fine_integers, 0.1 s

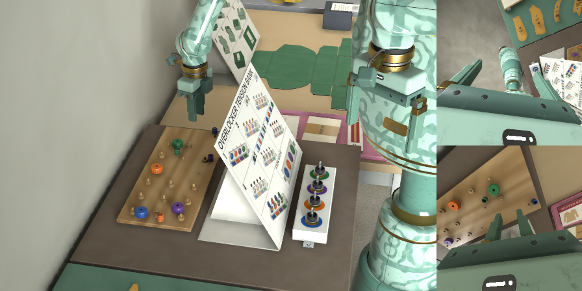R 178 -602 110, -1 0 -100, -94 -35 1, 31. L 389 134 467, 0 0 -100, 0 -100 0, 110. Base. Camera 1264 729 1080, -56 -64 -53, -75 66 -1
17812,-60217,11026,25811,-17852,-164,3106,38900,13360,46741,-31410,-17,5,11000,0,0,0

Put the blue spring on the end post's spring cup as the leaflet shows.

12650,-61514,7986,25497,-18301,-170,3106,38933,13381,46727,-31406,-12,3,11000,5,-17,1
